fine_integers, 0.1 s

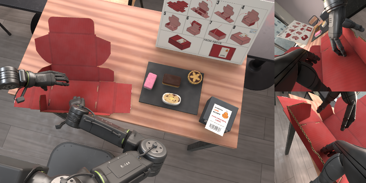R 340 -48 823, -17 0 -98, 83 54 -14, 81, tips 13 -11 103, 18 89 104, 3 93 105, -10 90 102, -23 87 86. L 421 58 874, 10 -10 -99, -44 89 -13, 81, tips 13 11 103, 18 -89 104, 3 -90 105, -11 -90 102, -24 -88 86. Base. Camera 194 -362 1812, 29 8 -95, 23 -97 -1
34035,-4822,82294,-14281,-26215,1213,8060,1296,-1091,10293,1772,8930,10416,299,9281,10474,-1006,9036,10171,-2336,8715,8615,42082,5841,87448,-7084,29813,-1795,8060,1255,1058,10315,1773,-8914,10421,322,-8979,10546,-1053,-9008,10211,-2364,-8791,8572,0,0,0

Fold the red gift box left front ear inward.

33784,-5020,81507,-14197,-25983,1589,7427,1297,-1006,10302,1776,8898,10428,394,8453,10773,-1000,9041,10166,-2367,8798,8504,43248,2309,84996,-5457,30887,-24,8060,1239,1068,10360,1773,-8905,10425,320,-8979,10543,-1054,-9012,10210,-2364,-8789,8573,0,5,-2
